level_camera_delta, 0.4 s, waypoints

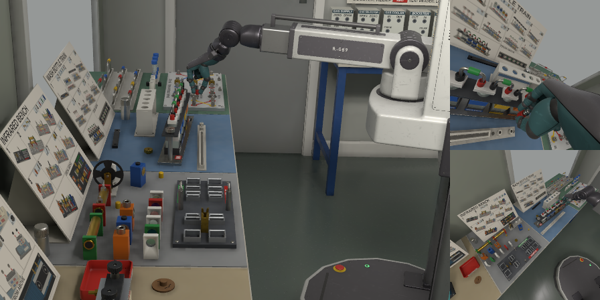R -67 697 2205, 1 100 1, -87 0 49, 7, tips 15 36 122, 24 58 122, 6 59 123, -8 30 70, -17 31 62. Base. Camera 849, 1 38 92, 100 -3 0

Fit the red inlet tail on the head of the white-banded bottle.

R469462407499476501493t500506498i500498499m500496499r500500498l501500499 B500500500
